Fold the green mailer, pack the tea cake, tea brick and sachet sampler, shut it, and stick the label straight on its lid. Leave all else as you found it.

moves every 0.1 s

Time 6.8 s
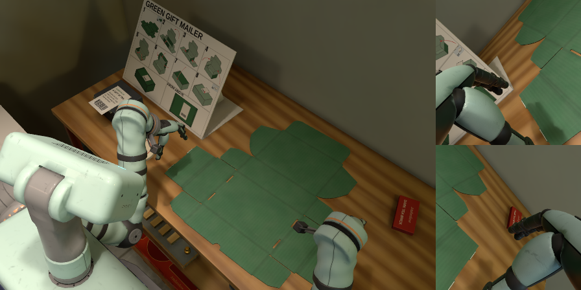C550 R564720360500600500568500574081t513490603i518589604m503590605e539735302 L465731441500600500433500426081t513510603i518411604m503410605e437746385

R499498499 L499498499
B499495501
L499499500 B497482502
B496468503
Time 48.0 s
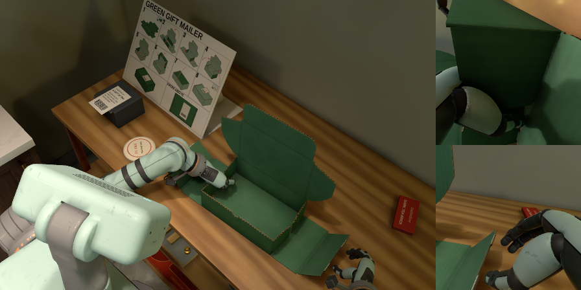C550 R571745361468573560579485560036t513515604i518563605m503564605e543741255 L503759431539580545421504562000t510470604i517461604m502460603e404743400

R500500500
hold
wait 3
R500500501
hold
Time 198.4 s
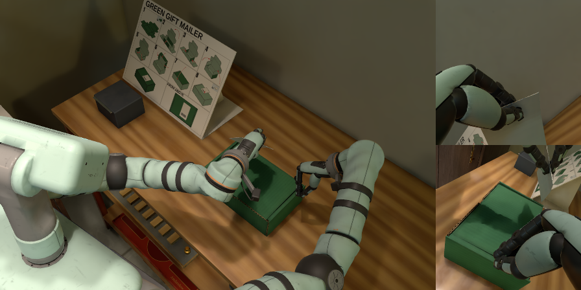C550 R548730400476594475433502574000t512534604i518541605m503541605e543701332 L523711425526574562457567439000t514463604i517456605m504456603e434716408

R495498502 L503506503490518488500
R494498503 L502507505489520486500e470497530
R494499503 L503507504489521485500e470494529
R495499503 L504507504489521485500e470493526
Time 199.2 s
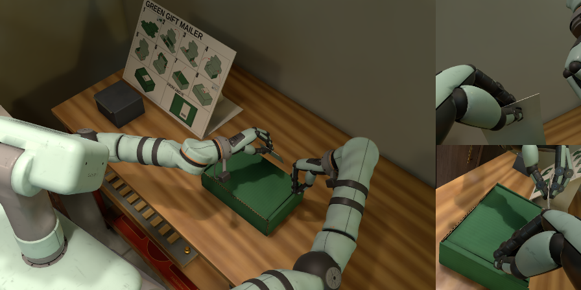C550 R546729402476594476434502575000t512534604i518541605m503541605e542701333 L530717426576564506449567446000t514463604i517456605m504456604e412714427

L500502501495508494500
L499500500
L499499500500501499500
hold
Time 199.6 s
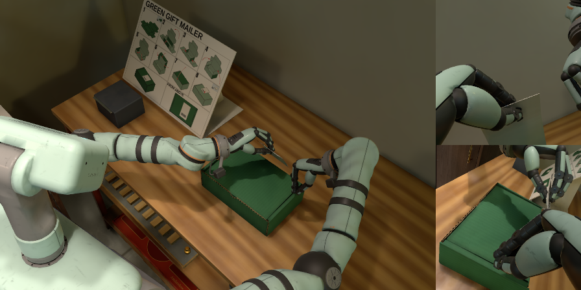C550 R546729402476594476434502575000t512534604i518541605m503541605e542701333 L530718426580560498448567447000t514463604i517456605m504455604e410715427

hold
L494507497499498499500
L490514493498496499500
L488513488499497499500e492516491
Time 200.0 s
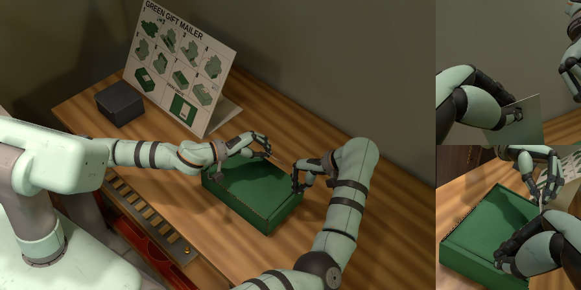C550 R546730402476594476434502575000t512534604i518541605m503541605e542701333 L528722425580560499450566444000t514463604i517456605m504455604e408719425

R498498499 L486511485
L486512485
R498499500 L487514486
R496500503 L488515487
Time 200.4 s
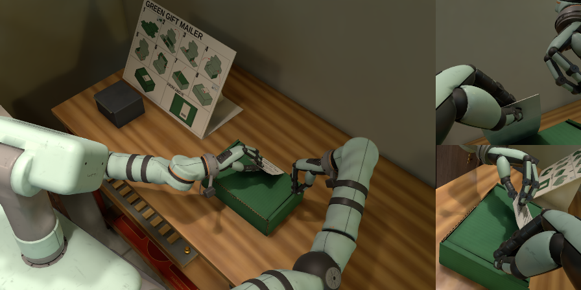C550 R546730402476594476434502575000t512534604i518541605m503541605e542701333 L523728419581559500451567444000t514463604i517456605m504455604e403726421

R491501507 L490516489
R481504516 L492516492
R472507526 L494516494
R469508531 L494515496t498475486i499520489e496507494
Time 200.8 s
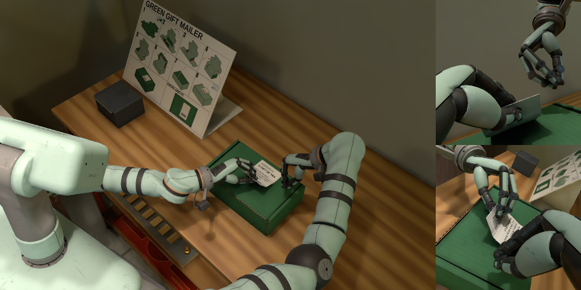C550 R539732410475594475433502575000t512534604i518541605m503541605e538702339 L519736416581559500451567444000t513463604i517456605m504455604e400731417

R468509530 L495512497e497505496
R471510526 L497507498e498503497
R477511521501499500500 L498501498
R487509511
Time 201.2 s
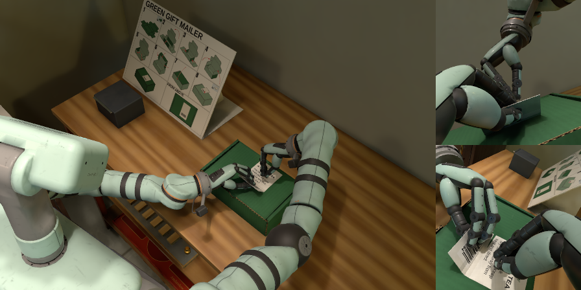C550 R527737422475594475433502574000t512534604i518541605m503541605e530701350 L518739415581559500451567444000t513463604i517456605m504455604e398733415

R495506503
hold
R499499498
hold
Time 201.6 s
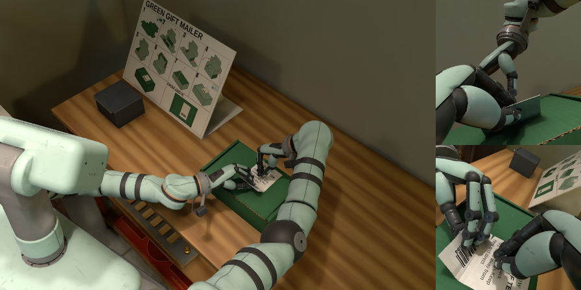C550 R526740423476594475433502574000t512534604i518541605m503541605e529701351 L518739415581559500451567444000t513463604i517456605m504455604e398733415

hold
hold
hold
L500498499
R499498498
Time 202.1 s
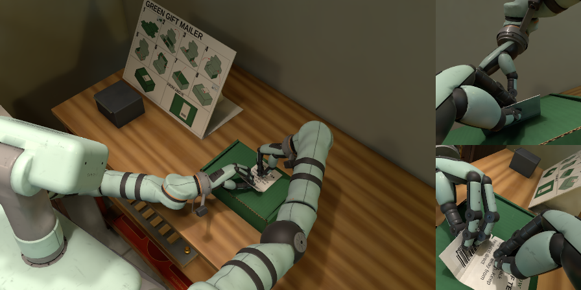C550 R526740423476594476433502574000t512534604i518541605m503541605e529702351 L518739415581559500451567444000t512463604i517456605m504455604e398733415

hold
hold
L498498497
L497498496
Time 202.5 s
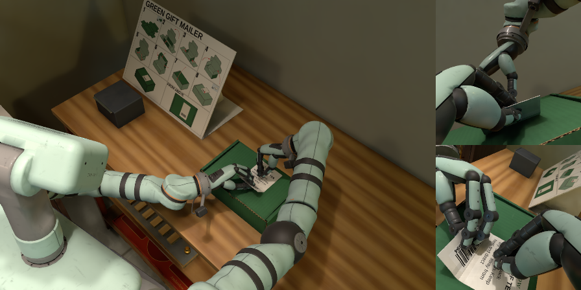C550 R526740423476594476433502574000t512534604i518541605m503541605e529702351 L518739414581559500451567444000t512463604i517457605m504455604e398733415

Rt501504499i499498499 L497497496
L496498496
R499498498 L497498497
Rt501503499i500498499
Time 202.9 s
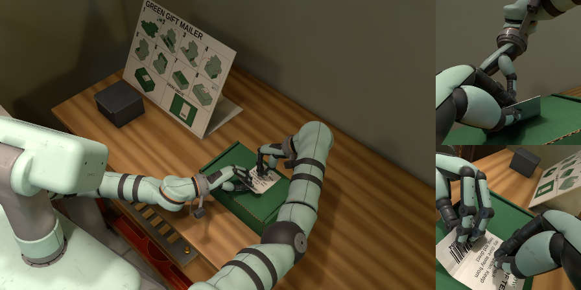C550 R526740423476594476433502574000t512534604i517542605m503541605e529702350 L517739413581559500451567444000t512463604i517457605m504455604e397734415

hold
hold
R499501498500501499500
R498504498500502499500
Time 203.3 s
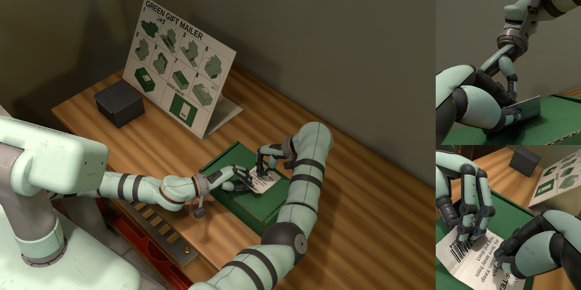C550 R526740423476594476433502575000t512534604i518542605m503541605e529702350 L517739413581559500451567444000t512463604i517457605m504455604e398734415

R498506497500502500500
R498505497500502501500
R499504497 Lt500475486m500507496
Rm500501501
hold
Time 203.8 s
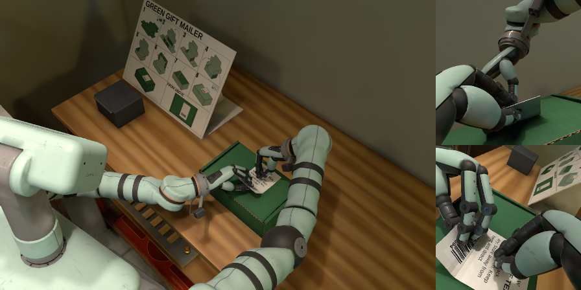C550 R526742423475594477435502576000t512534604i518542605m503539603e529704349 L517739413581559500451567444000t512463604i517457605m503455604e398734415

hold
L499497500499498504500t500487494i499510495m501503498
L499496502498497508500t501500500i500501500m501500500
L498496502497496510500t500501500i500499500m500499500
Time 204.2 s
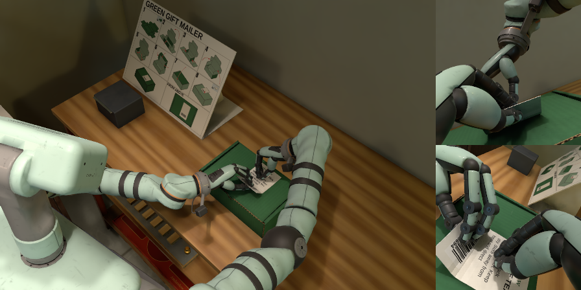C550 R526742423475594477435502576000t512534604i518542605m503539603e529704349 L517739414576565501448562441000t513465604i516456605m504454604e399732417

L498496503497495510500t500501500i501498500m499498500
L498496502498495513500t499501500i500497500m499498500
Rt501504499i500497499 L498497500499496517500t498501499i500497500m500497500e516485510
L499497499499496518500t497510499i500491500m500491500
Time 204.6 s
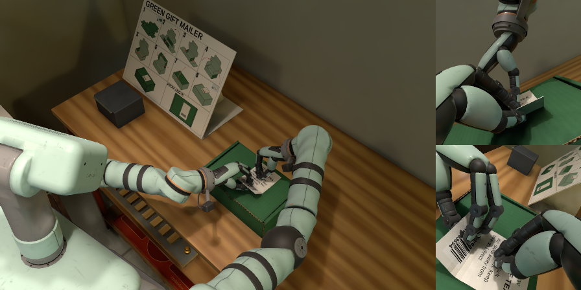C550 R526742423475594477435502576000t512534604i518542605m504539603e529704349 L516739414561579504440548436003t515468605i517453605m503451604e404727419

L499497498499496518500t496518499i501486501m500486501
L498497497499497518500t496525498i501482500m500486501
L498497496499498518500t498530497i501481500m501484501
Rt500503499 L498498496499499518500t499532496i500482500m501482501
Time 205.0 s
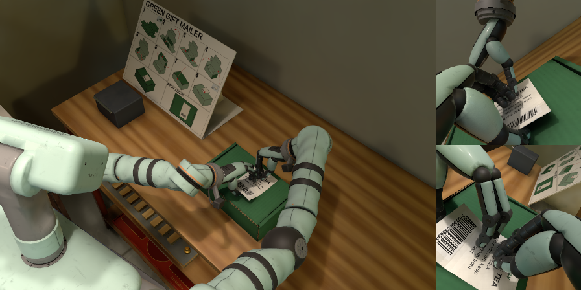C550 R526742423475594477435502576000t513534604i518542605m504537602e529704349 L516739413537593505433531433046t511492603i518433605m503434605e413724419

Rt501509497i499494498m500502502 L497497495499499517500t501527496m500486500e521488498
Rt502520492i498487495m500498500 L497498495500499516500t501503501m500493500e519489498
Rt504529485i497481490m501495498 L497499495500500515500t501492503
Rt504528484i497481489 L497499495500500514500t501489503
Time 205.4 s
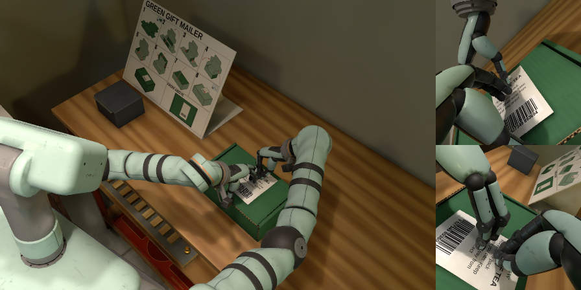C550 R526742423475594476435502576000t512537604i518540605m505537602e529704349 L513740411515599505428514432066t512502604i518424605m503423605e421720418

R500501498t504526485m500495498 L498498495499500513500
R503494496i497482490 L499496496498500509500e512490499
R508484493500501499500t504526485 L499493499498500505500e508487504
R514473489501502499500t503523487i498484492m498496498 L500492502497500504500e506487506
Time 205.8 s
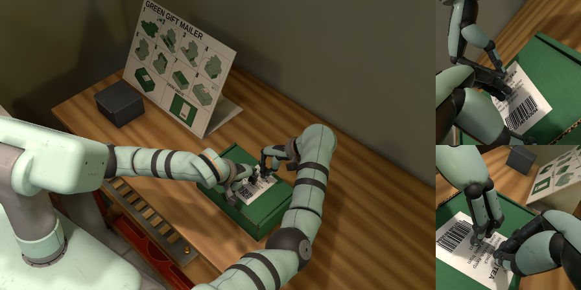C550 R529737421476594477436502577000t513537603i518540605m505537603e531703348 L513738410502600502427503432062t513498604i518424605m503423605e426716417

R520469483502504497500t501515492i498489495m498499500 L502492503497500503500e506487505
R528478469504511493500t501507496i500495498m499502501 L508495508e508487503
R533487455507518489500t501497500i501500500m500504502e528523439 L515498515
R534493447508521487500i501500500e523525432 L519500518500500500500
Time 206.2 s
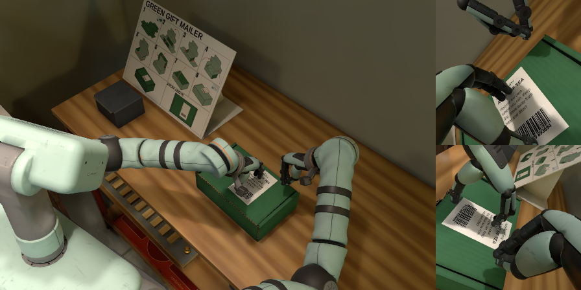C550 R542729406485598489453503588000t512536603i519542605m503539604e542707329 L518737415500600500427500432062t513498604i518424605m503423605e429710418

R534495448508521487500e516518434 L519499518
R528496458507517489500 L511499513
R519496470505512492500 L503499505
R509497484502507495500 L499499502
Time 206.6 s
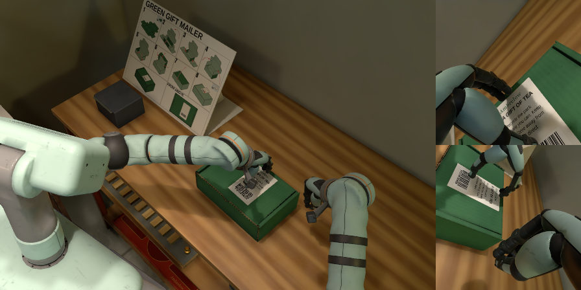C550 R553728390500600500475500597000t512535603i519542605m503541605e546713304 L523738419500600500427500432062t513498604i518424605m503423605e433706417

R502499495
hold
hold
Rt500501500
